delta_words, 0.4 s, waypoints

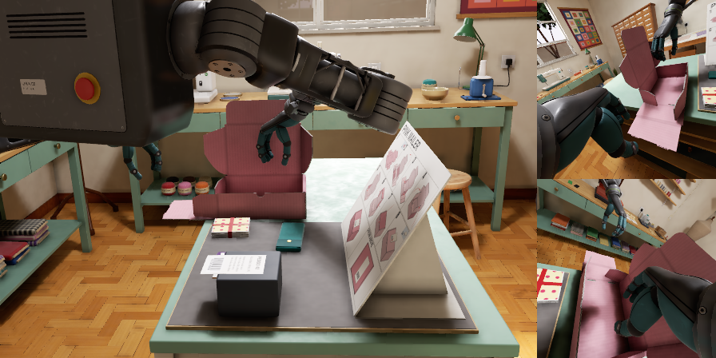R 4 393 1398, 0 100 1, -82 0 58, 46, tips 15 17 124, 21 78 126, 4 77 125, -12 78 122. L -347 424 1428, 32 95 -8, -72 19 -66, 45, tips 15 -17 124, 21 -77 125, 4 -77 125, -13 -78 121. Base. Camera 1362, -1 31 95, 100 3 0

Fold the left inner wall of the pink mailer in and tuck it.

R left 1 down 120 away 3 tipaway 0 close 1t500500500i500499499r500500500 L right 124 up 4 near 73 tipaway 18 cw 17 tipright 11 open 1t500500500i500500500m500500500r500500500 B500500500
